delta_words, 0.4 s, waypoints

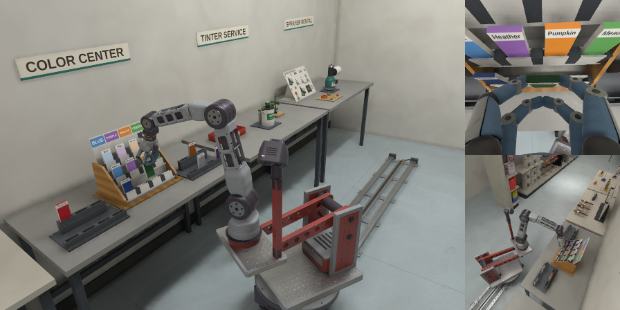R -477 727 1582, -26 94 21, 62 0 78, 43, tips 19 -28 146, 18 31 146, -18 5 140, -18 -5 140. Base. Camera 903, -2 41 91, 100 6 0

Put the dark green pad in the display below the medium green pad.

R right 52 down 10 away 95 tipnear 1 tipright 1 close 15t499535485i498451475m500479487r500521487 B500500500
